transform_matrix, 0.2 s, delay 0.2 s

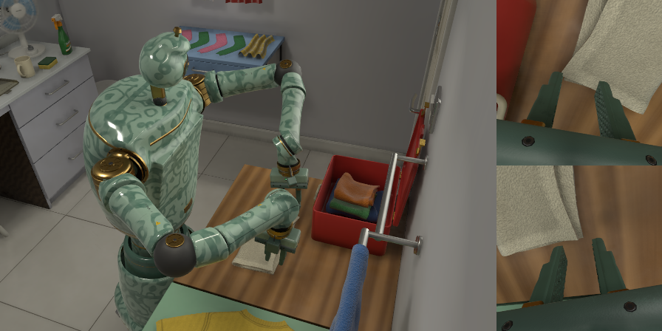R 511 -167 69, -9 5 -99, 100 -1 -9, 28. L 496 56 67, 11 -13 -99, -99 -15 -9, 36. Base. Camera 752 -948 1026, -29 74 -61, 94 34 -4
right matrix: 0.018 0.996 -0.092 0.511 0.999 -0.013 0.047 -0.167 0.045 -0.093 -0.995 0.069; gripper: 0.028
left matrix: 0.136 -0.985 0.105 0.496 -0.981 -0.149 -0.128 0.056 0.141 -0.086 -0.986 0.067; gripper: 0.036
base: 0.000 0.000 0.000

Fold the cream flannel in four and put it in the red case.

right matrix: 0.021 0.999 -0.044 0.512 0.997 -0.017 0.082 -0.182 0.081 -0.046 -0.996 0.083; gripper: 0.031
left matrix: 0.357 -0.925 0.132 0.487 -0.923 -0.370 -0.100 0.043 0.141 -0.087 -0.986 0.081; gripper: 0.041
